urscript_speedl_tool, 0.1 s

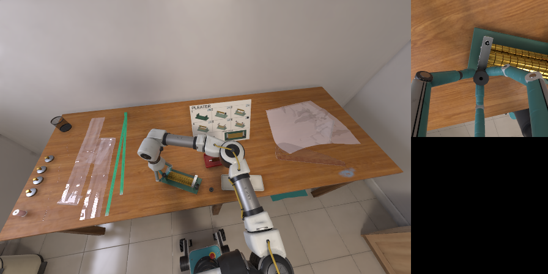R -248 868 339, 0 100 -1, 79 0 -61, 19, tips 0 -14 198, 15 9 199, -13 8 199. Camera 1764, 0 82 58, 100 0 0

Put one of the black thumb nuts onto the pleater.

speedl(in_tool([0.008, -0.002, 0.001, 0.01, -0.01, 2.02]), a=5)
rq_move(222)
set_thumb([0.000, 0.000, 0.000])
set_index([0.000, 0.000, 0.000])
set_middle([0.000, 0.000, 0.000])
